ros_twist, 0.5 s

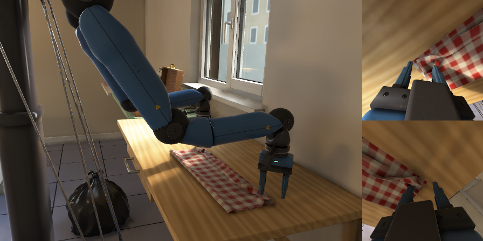R 587 -280 842, 0 0 -100, 73 -69 0, 52. L 571 213 841, 0 0 -100, -74 -68 0, 52. Base. Camera 42 -926 1264, 34 91 -25, 94 -34 2

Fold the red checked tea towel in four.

right_twist: {linear: {x: 0.020, y: -0.019, z: 0.092}, angular: {x: 0.00, y: 0.00, z: 0.00}}
right_gripper: {position: 0.052}
left_twist: {linear: {x: 0.021, y: 0.020, z: 0.092}, angular: {x: 0.00, y: 0.00, z: 0.00}}
left_gripper: {position: 0.052}
cmd_vel: {linear: {x: 0.000, y: 0.000}, angular: {z: 0.000}}
